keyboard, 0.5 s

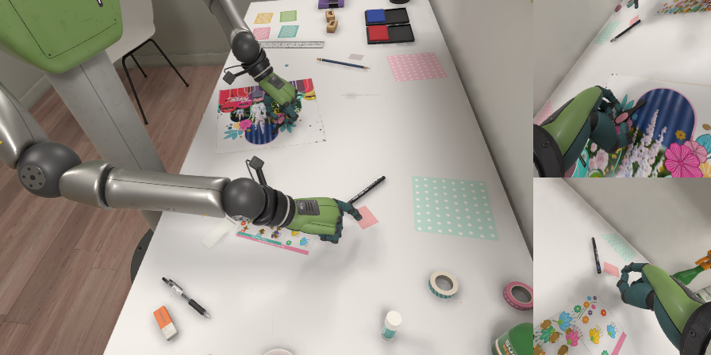R 56 602 379, 26 97 3, 96 -26 8, 0, tips 33 78 94, 29 110 121, 5 40 64, -10 38 59, -22 37 55. L -33 620 767, -1 100 -1, -82 -1 58, 12, tips 18 -28 106, 18 -65 107, 6 -45 64, -10 -42 57, -22 -42 52. Camera 621, -9 74 67, 99 12 0

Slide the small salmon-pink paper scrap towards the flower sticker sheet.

R> d14 f11 w14 L> d1 r7 z20 thumb -2 15 2 index -2 -13 2 middle 0 1 9 ring 0 0 6 little 0 3 7
